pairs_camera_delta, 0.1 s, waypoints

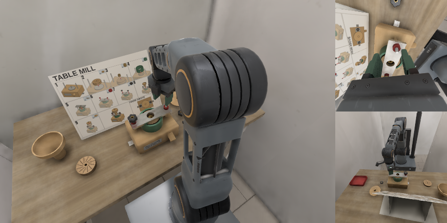R -20 -55 666, 0 64 77, 82 44 -37, 48. Base. Camera 662, 0 -65 -76

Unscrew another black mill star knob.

position x=-55 y=+12 z=-48 rotation rx=-0.1 ry=+29.3 rz=+35.0 | base forward=+0 left=+0 turn_left=+0.0
